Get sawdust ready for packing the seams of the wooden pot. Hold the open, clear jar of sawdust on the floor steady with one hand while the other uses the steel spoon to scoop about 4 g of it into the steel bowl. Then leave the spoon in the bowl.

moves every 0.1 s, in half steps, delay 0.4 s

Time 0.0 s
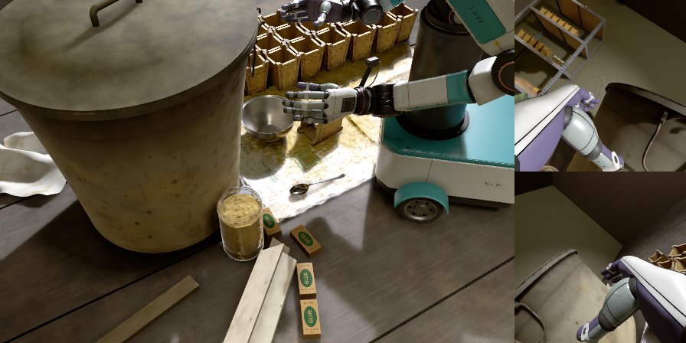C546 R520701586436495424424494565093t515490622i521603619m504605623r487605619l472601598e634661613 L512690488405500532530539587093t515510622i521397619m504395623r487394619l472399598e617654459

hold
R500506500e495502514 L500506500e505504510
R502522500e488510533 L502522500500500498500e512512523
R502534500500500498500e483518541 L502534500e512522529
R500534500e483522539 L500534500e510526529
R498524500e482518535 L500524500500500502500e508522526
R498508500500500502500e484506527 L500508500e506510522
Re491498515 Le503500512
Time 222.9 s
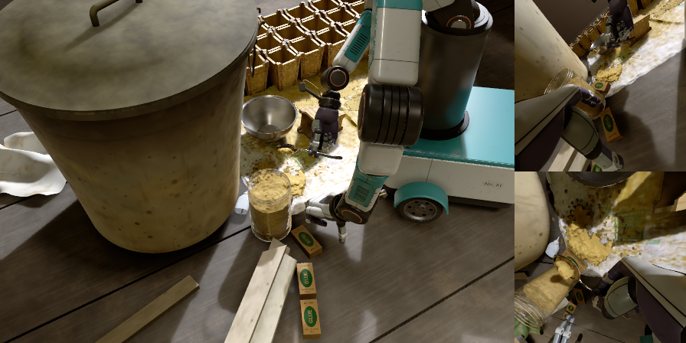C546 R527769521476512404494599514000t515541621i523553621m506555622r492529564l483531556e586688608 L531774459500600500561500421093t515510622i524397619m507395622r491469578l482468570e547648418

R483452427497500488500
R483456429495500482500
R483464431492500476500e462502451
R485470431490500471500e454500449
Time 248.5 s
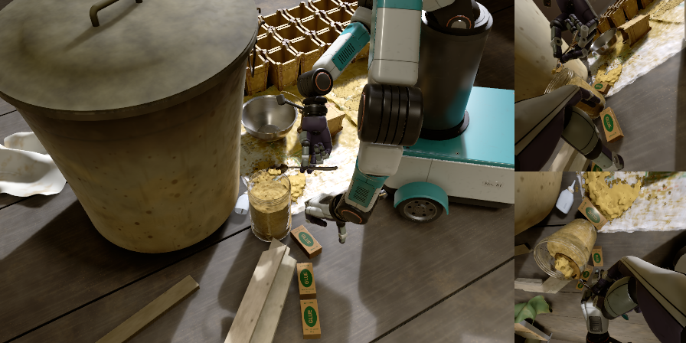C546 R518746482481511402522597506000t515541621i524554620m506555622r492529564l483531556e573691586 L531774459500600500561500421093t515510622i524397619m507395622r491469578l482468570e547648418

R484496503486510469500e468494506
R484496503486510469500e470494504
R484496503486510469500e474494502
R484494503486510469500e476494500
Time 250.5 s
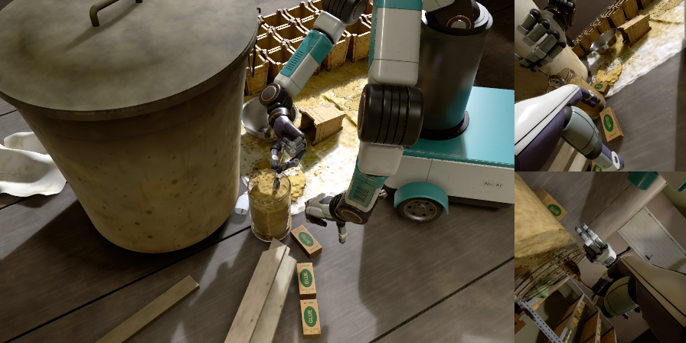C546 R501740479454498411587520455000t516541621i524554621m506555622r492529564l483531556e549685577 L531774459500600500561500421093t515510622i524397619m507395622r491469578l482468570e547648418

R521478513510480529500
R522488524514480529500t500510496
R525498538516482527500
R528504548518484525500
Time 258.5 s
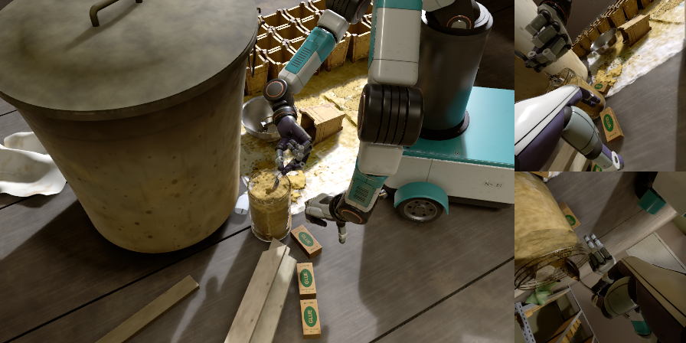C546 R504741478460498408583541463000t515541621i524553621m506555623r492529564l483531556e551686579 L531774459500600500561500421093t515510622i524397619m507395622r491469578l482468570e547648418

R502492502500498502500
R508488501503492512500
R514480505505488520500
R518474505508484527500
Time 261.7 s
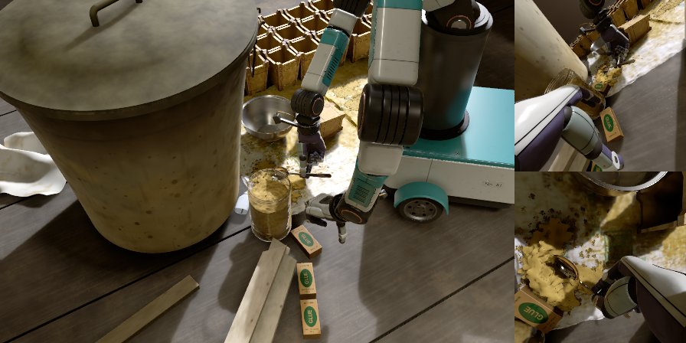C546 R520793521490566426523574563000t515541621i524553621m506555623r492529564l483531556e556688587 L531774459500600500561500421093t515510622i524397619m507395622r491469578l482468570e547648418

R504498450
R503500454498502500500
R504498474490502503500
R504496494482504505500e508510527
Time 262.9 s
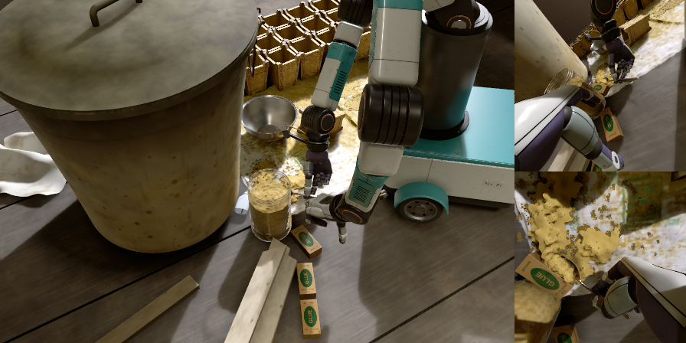C546 R523795503479545413519589541000t515541621i524553621m507555622r492529564l483531556e558687575 L531774459500600500561500421093t515510622i524397619m507395622r491469578l482468570e548648418

R502486500485502513500 L500498500
R506474500481502521500
R505462512484502523500
R506442522489498519500e533508592
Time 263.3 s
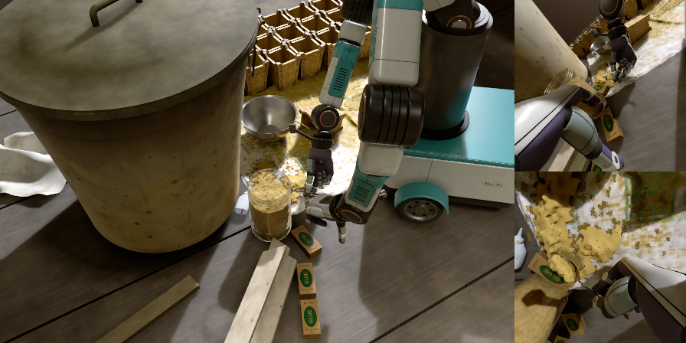C546 R523793504473529408512596527000t515541621i524553621m506555622r492529564l483531556e561688578 L531774460500600500561500421093t515510622i524397619m507395622r491469578l482468570e547649418

R512438521493494511500e498500612
R517452515e492496581
R513464507496498502500e511498545
R508468505e534500524
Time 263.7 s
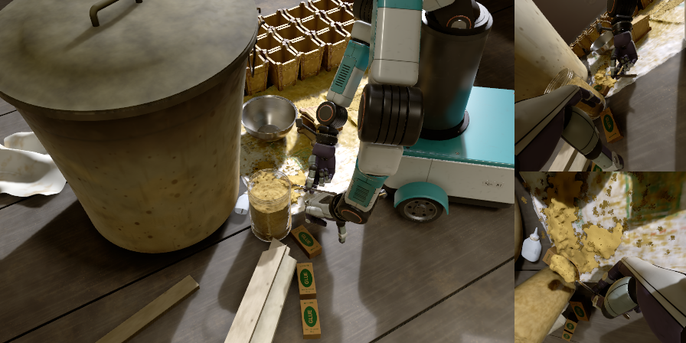C546 R523787505468514406500599515000t515541621i524553621m506555622r492529564l483531556e571690581 L531774460500600500561500421093t515510622i524397619m507395622r491469578l482468570e547648418

R509470507498498502500e543500515
R505472510500496502500
R505472510
R505472512500498502500
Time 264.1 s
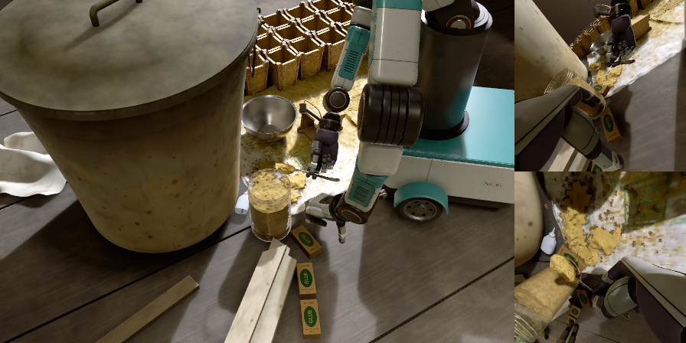C546 R525777508470509405495599511000t515541621i524553621m506555622r492529564l483531556e572690598 L531774460500600500561500421093t515510622i524397619m507395622r491469578l482468570e547648418

R505480508
hold
R500498500
hold
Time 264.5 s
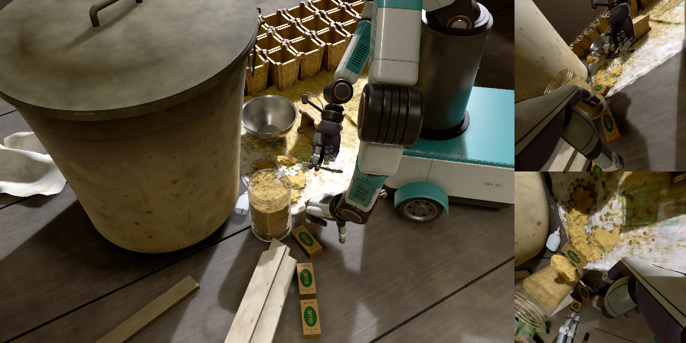C546 R527771510472509404494599511000t515541621i524553621m506555622r492529564l483531556e582690601 L531774460500600500561500421093t515510622i524397619m507395622r491469578l482468570e547648418

hold
hold
hold
hold
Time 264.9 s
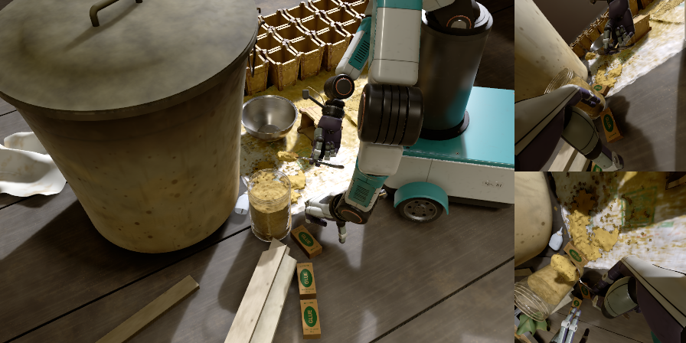C546 R527768511472509404493599511000t515541621i524553621m506555622r492529564l483531556e584689603 L531774459500600500561500421093t515510622i524397619m507395622r491469578l482468570e547648418

hold
R497482486500498498500
R490464471502496498500
R481448455504494496500
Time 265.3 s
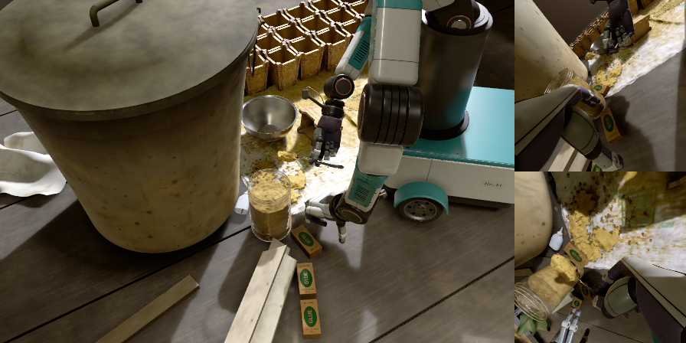C546 R527768511472509404493599511000t515541621i524553621m506555622r492529564l483531556e584689603 L531774460500600500561500421093t515510622i524397619m507395622r491469578l482468570e547648418

R478438445504494494500
R476438440501496490500
R478444437499496484500e481506455
R477456433494498476500t502512494m500496498e465504454 L500500500
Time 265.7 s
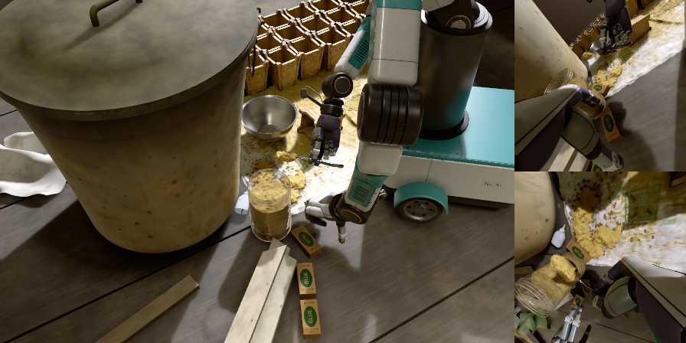C546 R526765508474509404494599511000t515541621i524553621m506555622r492529564l483531556e586690601 L531774459500600500561500421093t515510622i524397619m507395622r491469578l482468570e547648418

R479466431492500470500e456502449
R483472431490500467500
R483474435489500465500e445496454
R483480451487502465500e436494478
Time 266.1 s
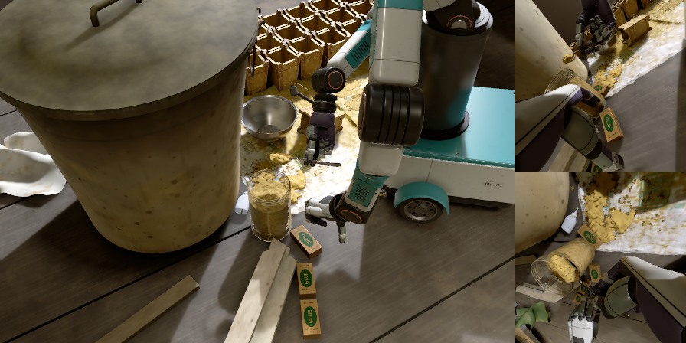C546 R521752495479512403502599512000t515541621i524553621m506555622r492529564l483531556e586691591 L531774460500600500561500421093t515510622i524397619m507395622r491469578l482468570e547648418

R484486469486504467500e436494497
R485492487486508469500e443494510
R484494499486510469500e451494518 L500498500
R482496507486510467500e455494517
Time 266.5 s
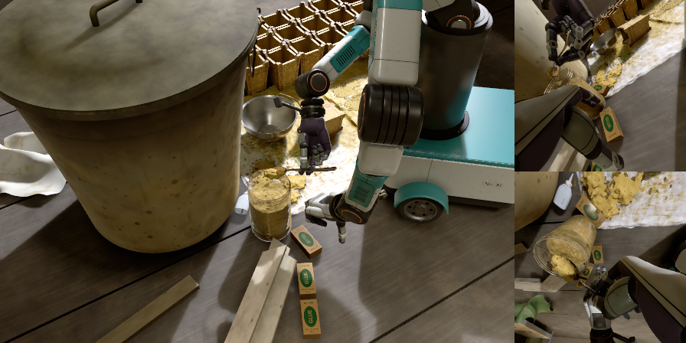C546 R517745480481510402526596505000t515541620i524553621m506555622r492529564l483531556e576691580 L531774459500600500561500421093t515510622i524397619m507395622r491469578l482468570e547648418

R484496505486510467500e459492511
R484496503486510469500e462490507
R484496503486510469500e466490504
R484494503486510467500e468492500
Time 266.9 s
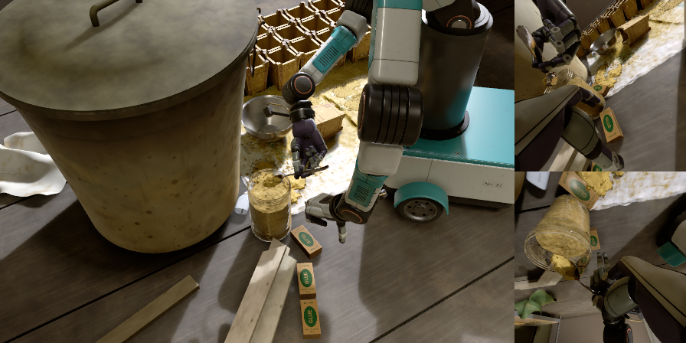C546 R513743476477505403549587493000t515541620i524553621m506555622r492529564l483531556e563689581 L531774460500600500561500421093t515510622i524397619m507395622r491469578l482468570e547648418

R484494503484510467500e470492498
R484494503484510469500e474492496
R482494503486510469500e476492496
R482494503486510467500e483494487
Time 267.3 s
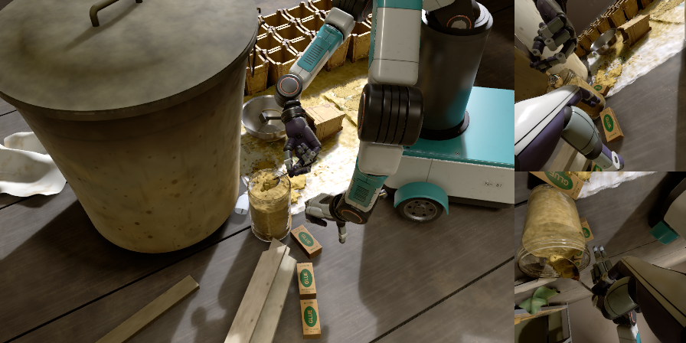C546 R509742477470501405568570479000t515541620i524553621m506555622r492529564l483531556e555687583 L531774459500600500561500421093t515510622i524397619m507395622r491469578l482468570e547648418

R484494505486510469500e495496480
R486492503486510471500e500496478
R488494501488508475500e498498478
R490496501491506481500
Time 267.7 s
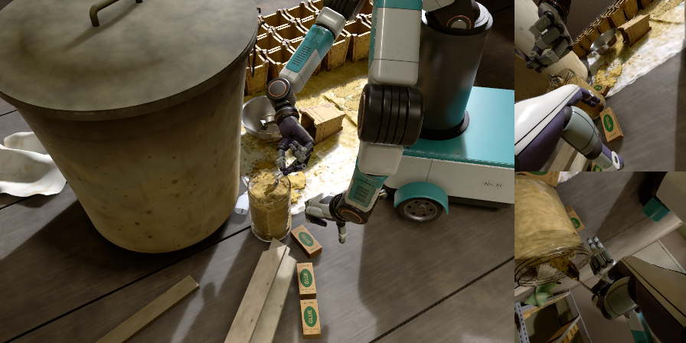C546 R505741478463498407581549467000t515541620i524553621m506555622r492529564l483531556e549685582 L531774459500600500561500421093t515510622i524397619m507395622r491469578l482468570e547648418

R494496502495504488500
R500494502500498500500
R508488501503492512500
R514480503506488522500
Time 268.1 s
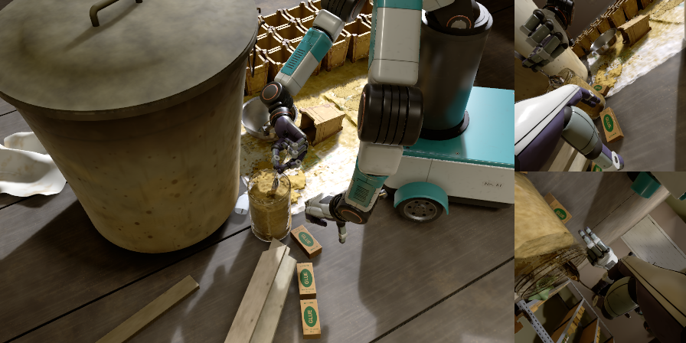C546 R502740479456498410586526457000t515541620i524553621m506555622r492529564l483531556e548684578 L531774459500600500561500421093t515510622i524397619m507395622r491469578l482468570e547648418

R518476505508484527500
R520472505508482530500
R521472507510482529500
R521480517512482527500
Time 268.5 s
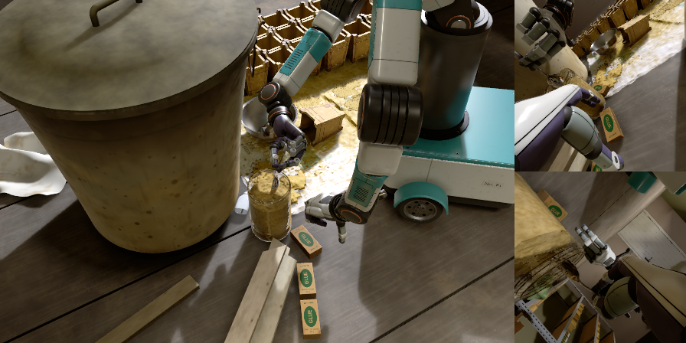C546 R502739479457498410587524457000t515541620i524553621m506555622r492529564l483531556e548685578 L531774460500600500561500421093t515510622i524397619m507395622r491469578l482468570e547648418

R522490529514482527500
R527500542516482527500e484488561
R528506550518484527500
R528512554520484525500
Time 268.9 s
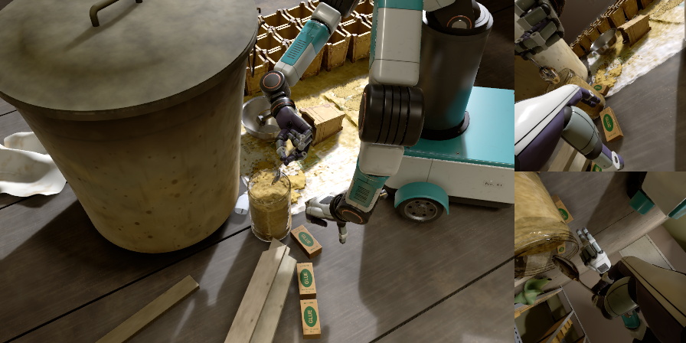C546 R506734480468496405585542469000t515541620i524553621m506555622r492529564l483531556e547685587 L531774459500600500561500421093t515510622i524397619m507395622r491469578l482468570e548648418

R530514552520484525500
R527520548520484525500
R525528542522486525500
R517540535524488524500
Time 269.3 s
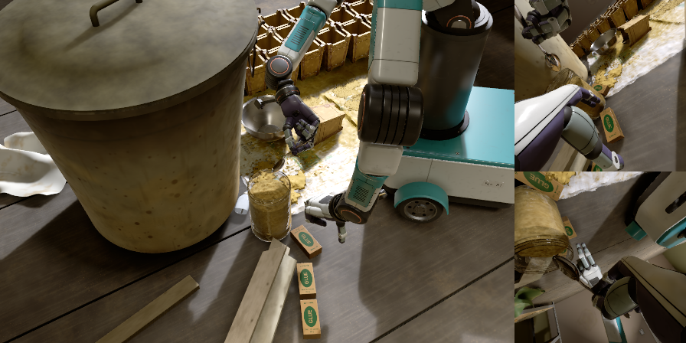C546 R513733488482503402576564488000t515541620i524553621m506555622r492529564l483531556e544683600 L531774460500600500561500421093t515510622i524397619m507395622r491469578l482468570e547648418

R514552527526492524500
R510564523528496524500
R507570520528496524500
R507572516528496524500e530522472
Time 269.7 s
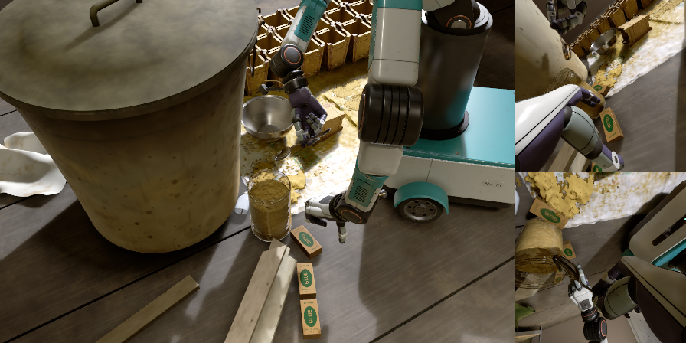C546 R518737498491514401564576505000t515541620i524553621m506555622r492529564l483531556e543679610 L531774460500600500561500421093t515510622i524397619m507395622r491469578l482468570e547648418

R507572514528496524500e549530462
R507580518530496520500e557532454
R506586522531496518500e558530444
R506590524533494514500e553526432
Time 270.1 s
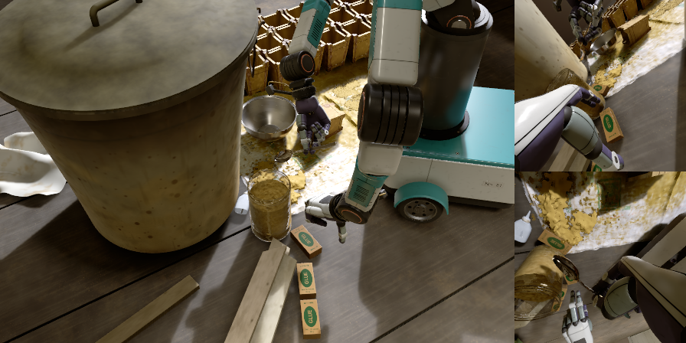C546 R521753505491534407546584527000t515541620i524553621m506555622r492529564l483531556e543680610 L531774460500600500561500421093t515510622i524397619m507395622r491469578l482468570e547648418

R504590524531494510500e543518425
R503584518525496506500
R505572508516498505500
R500558498
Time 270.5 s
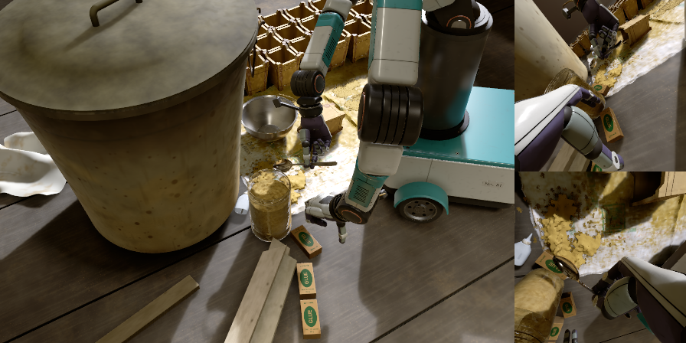C546 R522771509488552416532583547000t515541620i524553621m506555622r492529564l483531556e554686600 L531774459500600500561500421093t515510622i524397619m507395622r491469578l482468570e547648418

R499544488e477488437
R496524472502500500500e477486437
R491506461e483484437
R495498454500500500500
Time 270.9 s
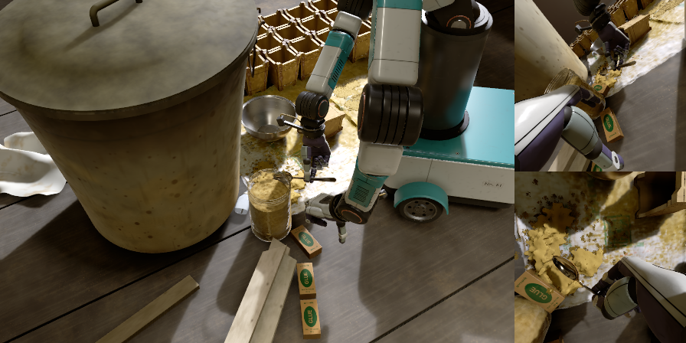C546 R523790513488566426525575562000t515541620i524553621m506555622r492529564l483531556e559688584 L531774459500600500561500421093t515510622i524397619m507395622r491469578l482468570e547648418

R495498458498502500500
R498498476490504503500
R500498496480504507500
R502498506473506510500
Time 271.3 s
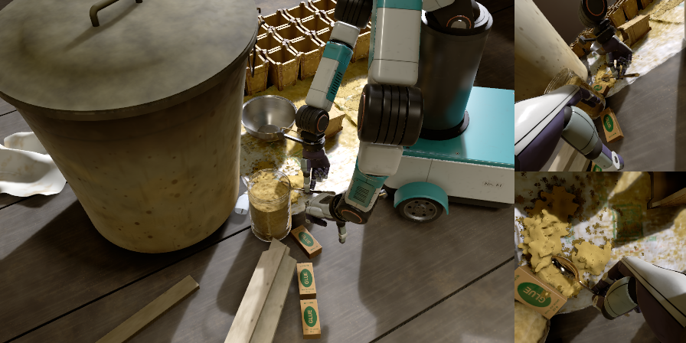C546 R522796508488566426525574563000t515541620i524553621m506555622r492529564l483531556e555686570 L531774459500600500561500421093t515510622i524397619m507395622r491469578l482468570e547648418

R502496504467506512500
R504494504467506514500
R502490504469506518500
R502490502475506516500
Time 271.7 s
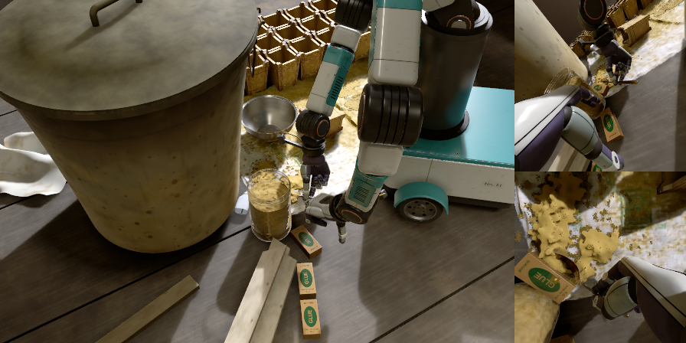C546 R522796502485560422524579556000t515541620i524553621m506555622r492529564l483531556e555685566 L531774459500600500561500421093t515510622i524397619m507395622r491469578l482468570e547648418

R502492504483504513500
R502492502485502511500
R502490502485502511500
R502480502483504517500t502511496
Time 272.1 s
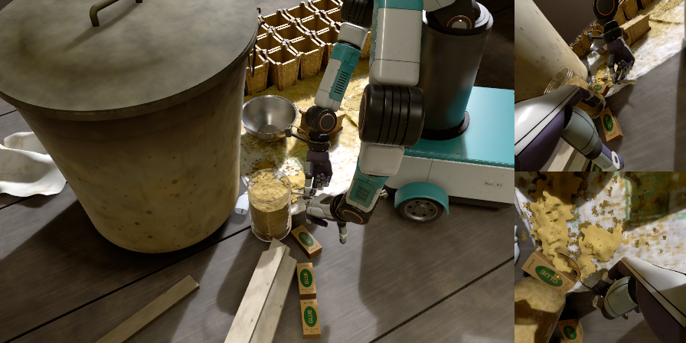C546 R522794502476538411517592534000t515541620i524553621m506555622r492529564l483531556e561688574 L531774459500600500561500421093t515510622i524397619m507395622r491469578l482468570e548648418

R504468506482502523500
R505456516487498521500e546510559
R505444520493496515500
R517444515494496506500e501500598
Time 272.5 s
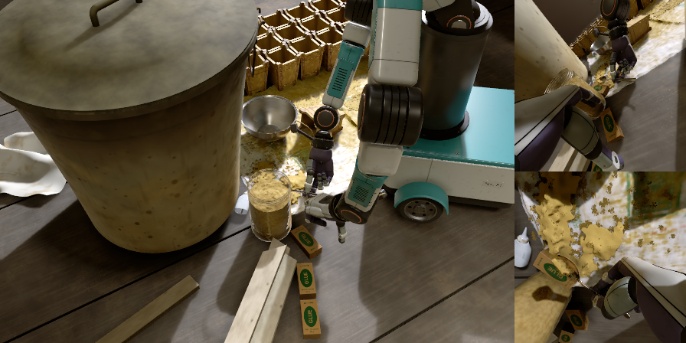C546 R522792502471525408510597523000t515541620i524553621m506555622r492529564l483531556e564689576 L531774460500600500561500421093t515510622i524397619m507395622r491469578l482468570e547648418

R517454511494496502500e524498556
R509464509e546500525
R507470512500498502500e545500517
R507472512500496502500
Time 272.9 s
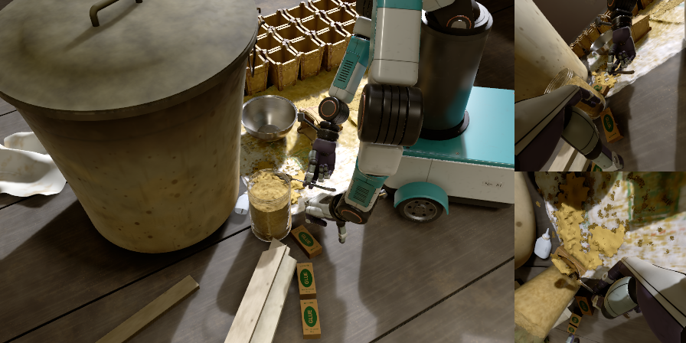C546 R523782505468511406496599513000t515541621i524553621m506555622r492529564l483531556e572691588 L531774460500600500561500421093t515510622i524397619m507395622r491469578l482468570e547648418

R505472512
R505472510500498502500
R505476510500498502500
R502486504
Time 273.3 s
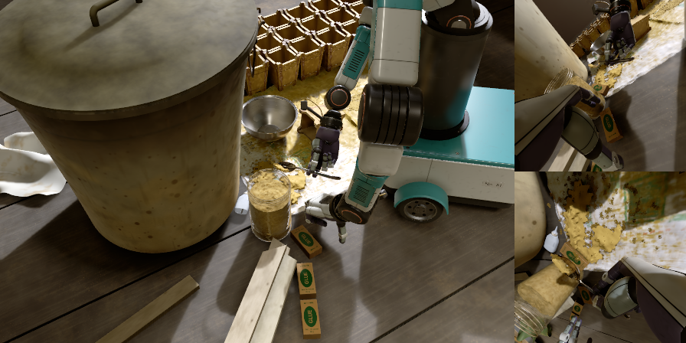C546 R525774508470509405494599511000t515541621i524553621m506555622r492529564l483531556e580691597 L531774459500600500561500421093t515510622i524397619m507395622r491469578l482468570e547648418

hold
hold
hold
hold
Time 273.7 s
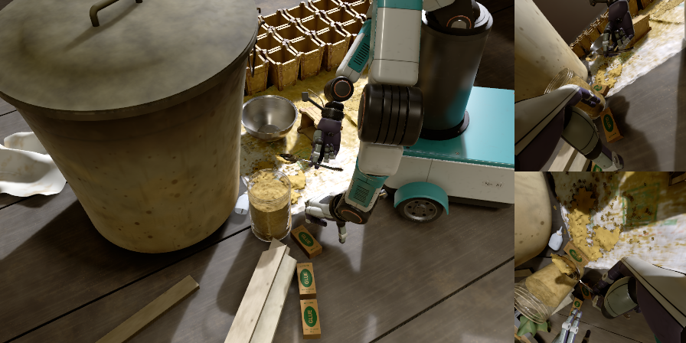C546 R526769510472509404493599511000t515541621i524553621m506555622r492529564l483531556e586690600 L531774459500600500561500421093t515510622i524397619m507395622r491469578l482468570e547648418

hold
R495482486500498498500
R490462471502496498500
R483446457504494496500
